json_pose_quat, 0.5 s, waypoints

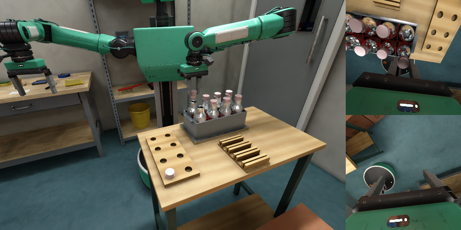R 440 -536 257, 0 0 -100, 0 -100 0, 110. L 430 99 203, 1 0 -100, 25 -97 0, 30. Base. Camera 1114 -59 466, -88 8 -48, 11 99 -4
{"right": {"position": [0.440, -0.536, 0.257], "rotation": [0.001, -1.000, 0.000, 0.001], "gripper": 0.110}, "left": {"position": [0.430, 0.099, 0.203], "rotation": [0.000, -0.992, -0.125, -0.005], "gripper": 0.030}, "base": [0.000, 0.000, 0.000]}

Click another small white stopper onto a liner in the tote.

{"right": {"rotation": [-0.002, -1.000, 0.000, 0.001]}, "left": {"position": [0.431, 0.099, 0.164], "rotation": [0.001, -0.991, -0.131, -0.003], "gripper": 0.000}}
